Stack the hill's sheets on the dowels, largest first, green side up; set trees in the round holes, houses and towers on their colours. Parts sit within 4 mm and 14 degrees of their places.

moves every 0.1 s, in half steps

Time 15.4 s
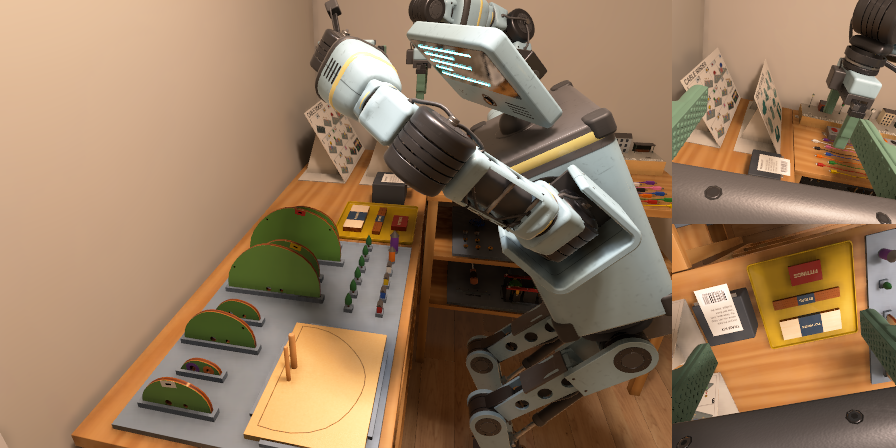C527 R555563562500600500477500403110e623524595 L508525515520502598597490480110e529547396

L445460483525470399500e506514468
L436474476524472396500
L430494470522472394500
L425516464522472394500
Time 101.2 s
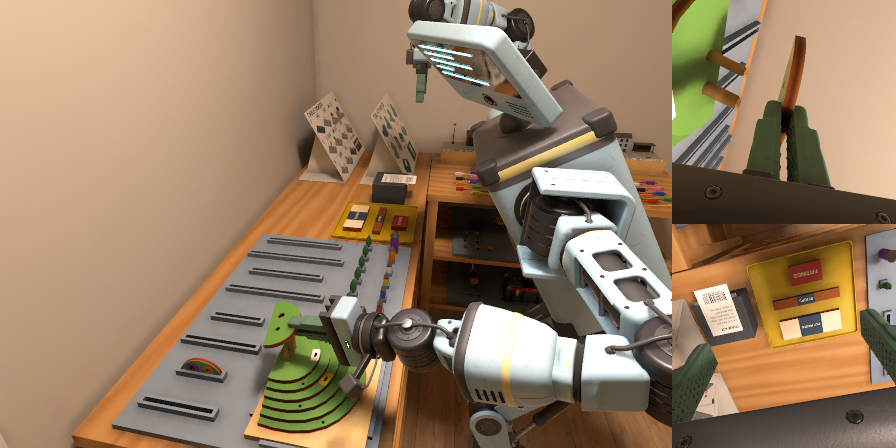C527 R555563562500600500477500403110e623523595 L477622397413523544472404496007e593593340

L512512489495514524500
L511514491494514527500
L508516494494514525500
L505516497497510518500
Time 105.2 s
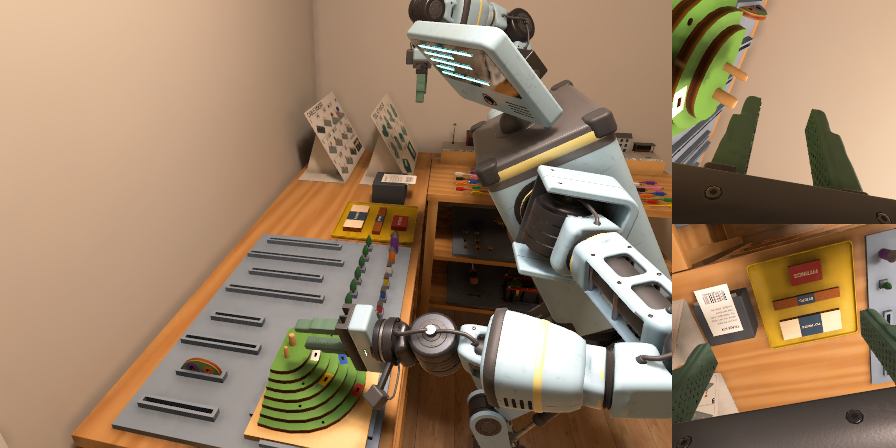C527 R555563562500600500477500403110e623523595 L482621390409521536471406482036e602597340

L466478502516478476500
L463484503516478476500
L461488505516478476500
L458492506516478476500
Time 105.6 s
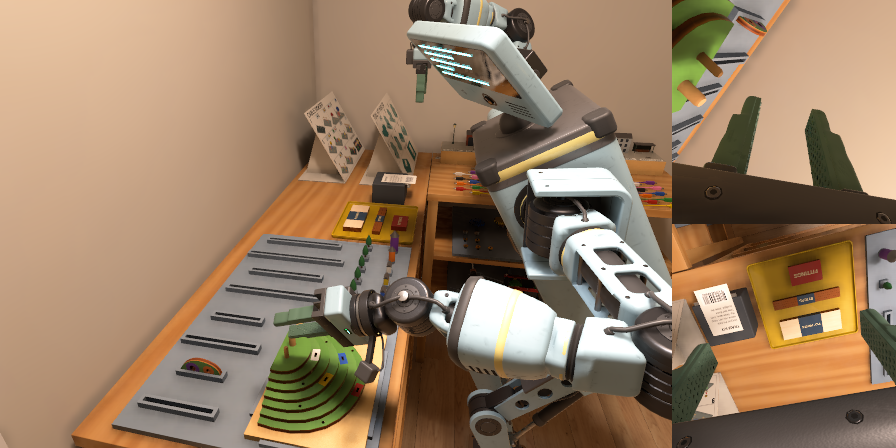C527 R555563562500600500477500403110e623523595 L473617391410536523458417463036e591590340

L456496507516478476500
L456500507516478476500
L456504505516478476500
L458510508516478476500
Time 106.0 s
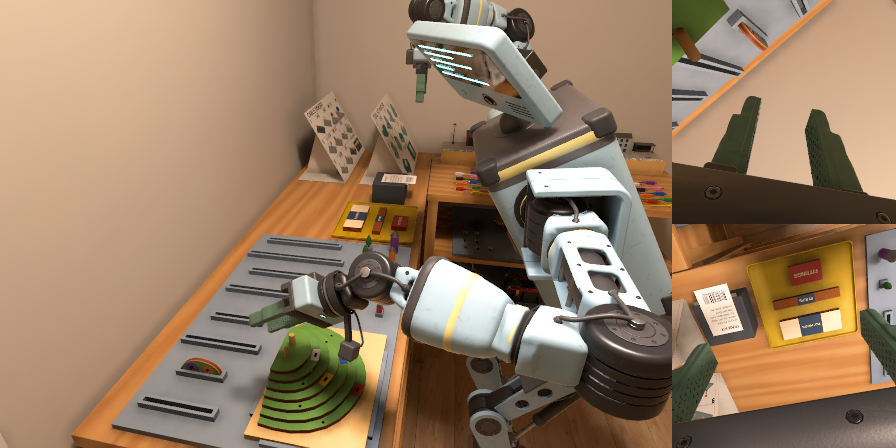C527 R555563562500600500477500403110e623523595 L463618392415550514451431446036e576590342

L458516508516478476500
L460520508516478476500
L462522507514478475500
L462524507514478475500
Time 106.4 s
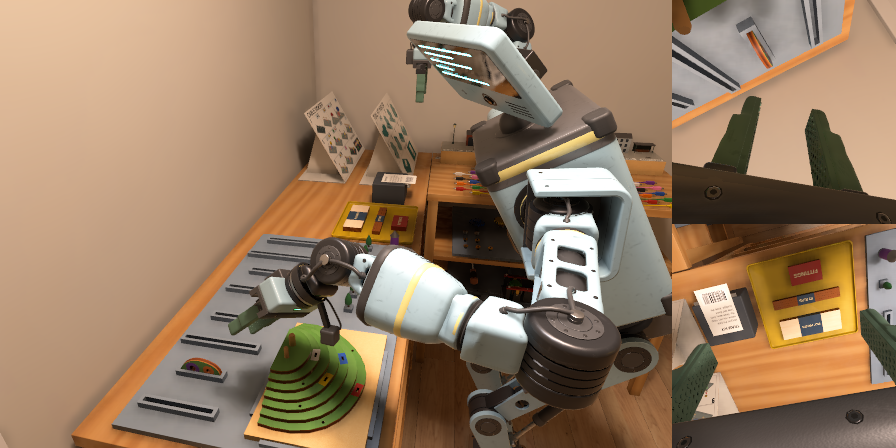C527 R555563562500600500477500403110e623523595 L455622394424565507449448431036e562591347

L462528509516478476500
L464530510516476476500
L464532510516476476500
L464530510516478476500
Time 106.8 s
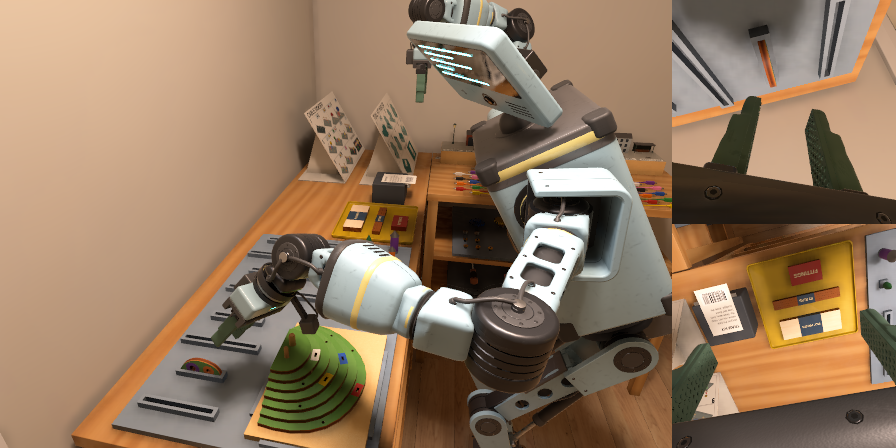C527 R555563562500600500477500403110e623523595 L446629396436577504455466417036e549593354

L466532508516478476500
L468530509516478476500
L470532510514478475500
L470532510514478475500
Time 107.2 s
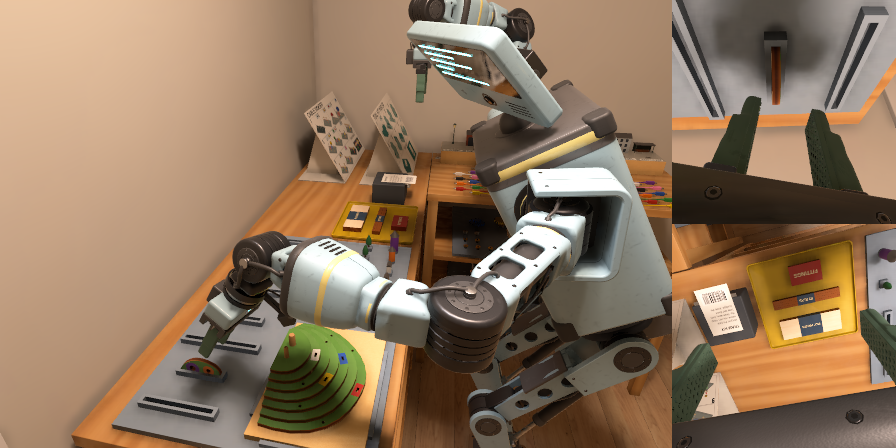C527 R555563562500600500477500403110e623523595 L440636398452587504464484408036e537594363

L474532509515480478500e455500545
L481530509515480479500e462500541
L486522506512484483500e470504535
L491516503508490488500e480504525
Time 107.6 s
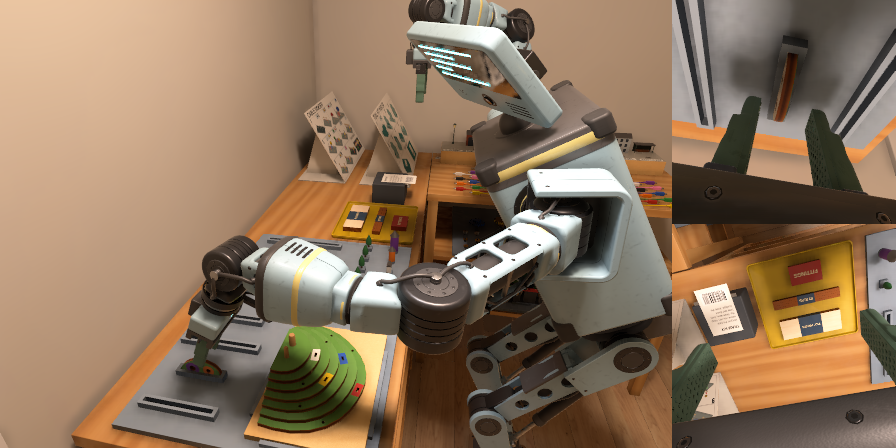C527 R555563562500600500477500403110e623524595 L436641400463593507475497403036e529595372

L496510501504494493500e490500514
hold
L500500500
hold
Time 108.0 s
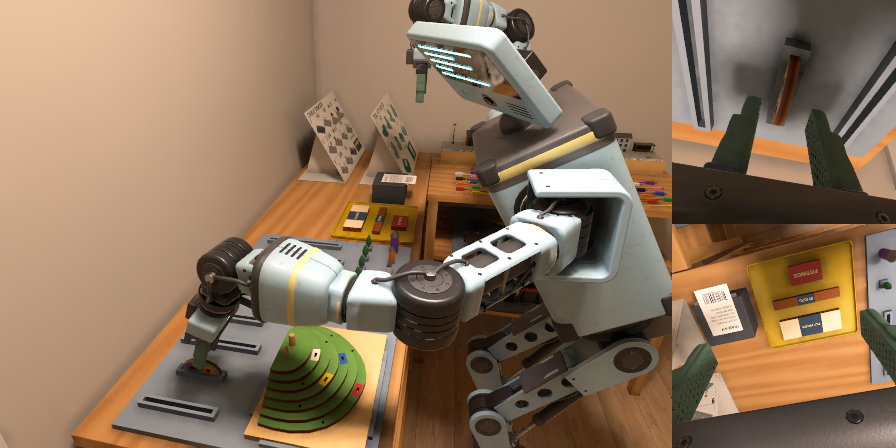C527 R555563562500600500477500403110e623524595 L435643400466594508477500403036e527595374

hold
L497506501
L496512501
L492518500
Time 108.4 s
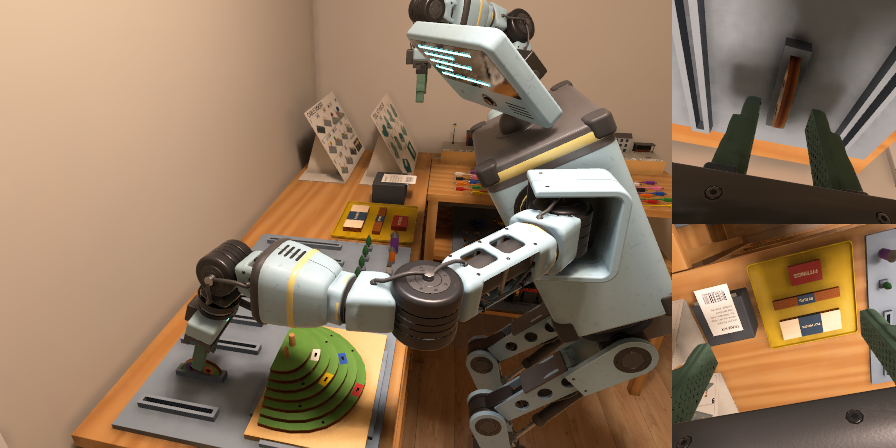C527 R555563562500600500477500403110e623524595 L434644400466594508477500403036e527595374

L491520501
L493518502
L496510501
L497504501
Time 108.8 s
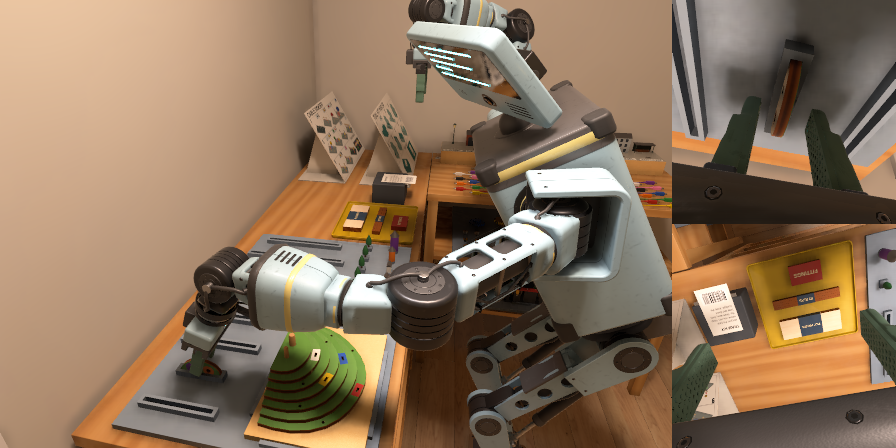C527 R555563562500600500477500403110e623524595 L433647400466594508477500403036e526596376

hold
hold
L501500498500500500464
hold
hold
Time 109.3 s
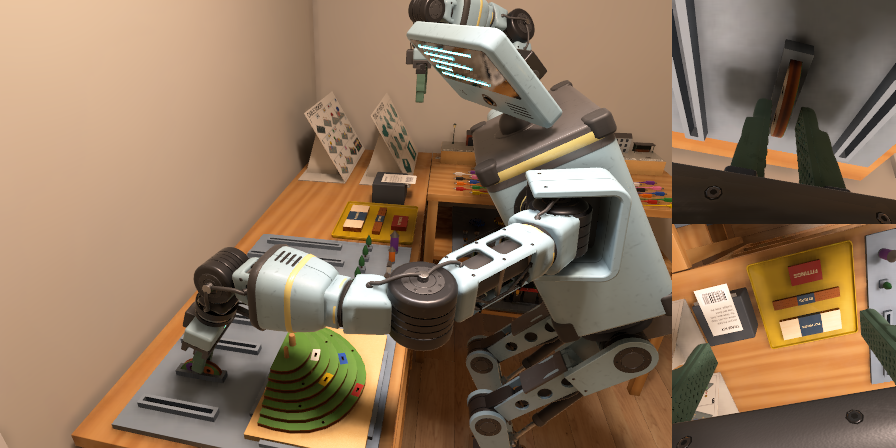C527 R555563562500600500477500403110e623524595 L433647400466594508477500403020e526597376

hold
hold
hold
L500498500
L500486500
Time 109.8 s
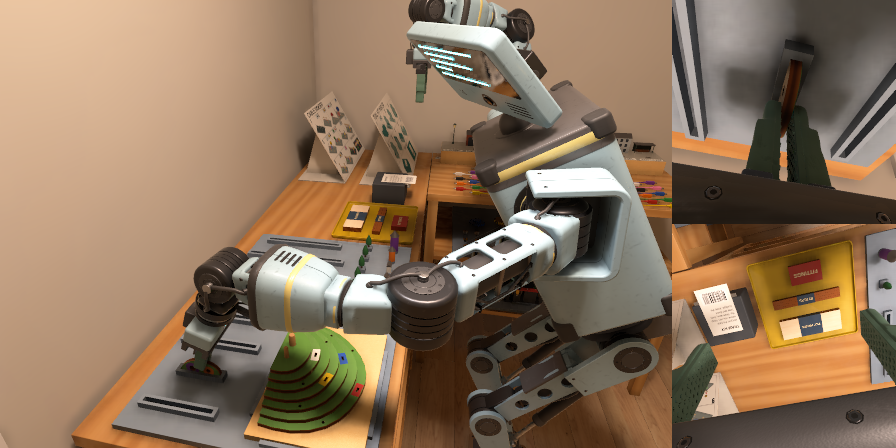C527 R555563562500600500477500403110e623524595 L433647400466594508477500403007e526597376

L500474500
L502466501498502499500
L504466499494504498500
L509474499490510497500
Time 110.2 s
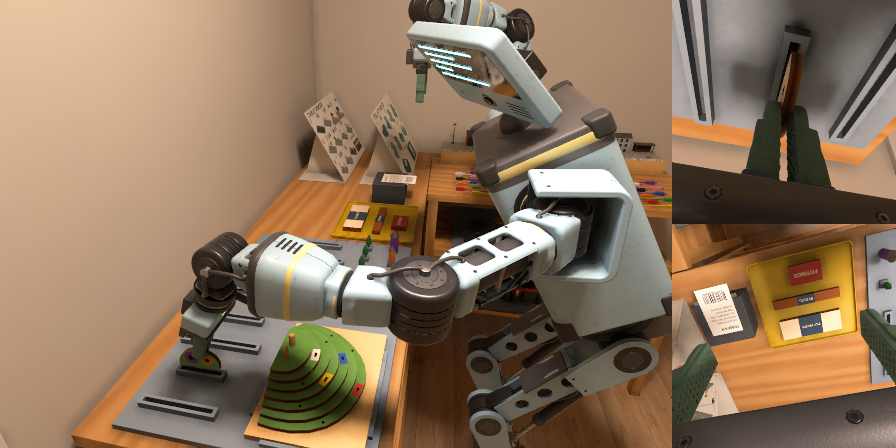C527 R555563562500600500477500403110e623524595 L434641400467594507476498403007e526594376

L516482497484518497500
L523486494480524496500
L530484492480528496500
L533484494480532496500
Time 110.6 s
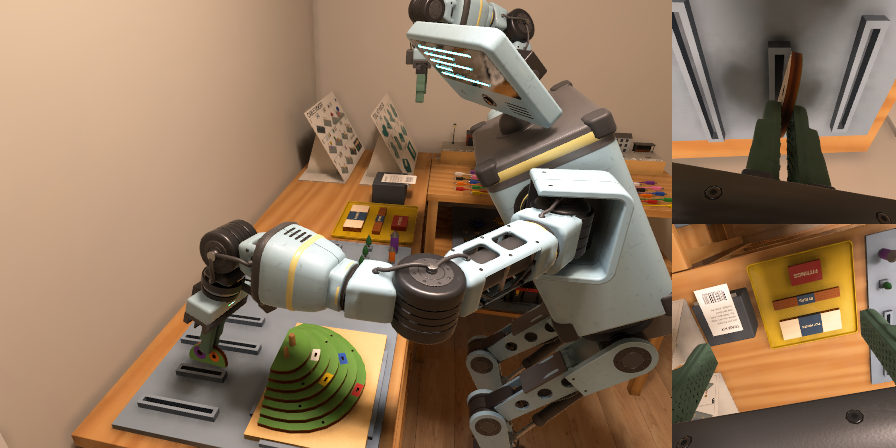C527 R555563562500600500477500403110e623524595 L439637399469595499457485411007e527592374

L535486494482534498500
L535486494485536502500
L535486494486536504500e535490463
L535486494489534507500
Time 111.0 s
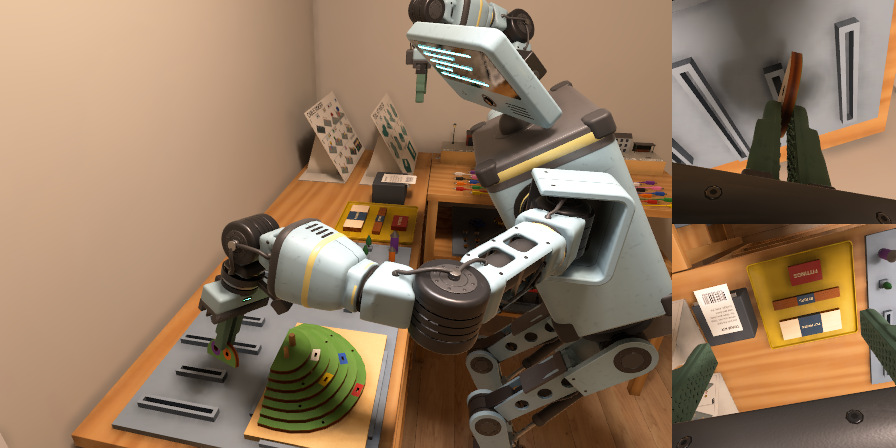C527 R555563562500600500477500403110e623524595 L446634398467594496438475425007e533590367

L535486496493534510500
L532486497493534515500
L530488497495534517500
L528486498498532520500
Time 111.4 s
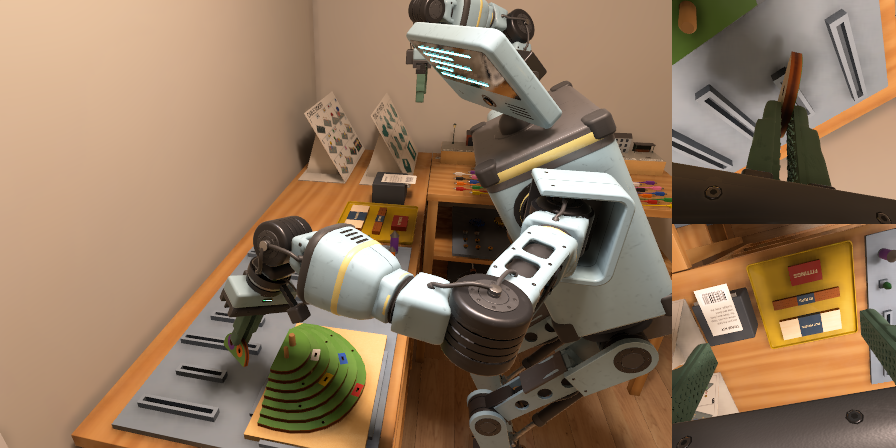C527 R555563562500600500477500403110e623524595 L454631397455589501424463447007e542590358

L526486498500530521500
L525488499499530523500
L525488499498528527500
L523488499497526529500
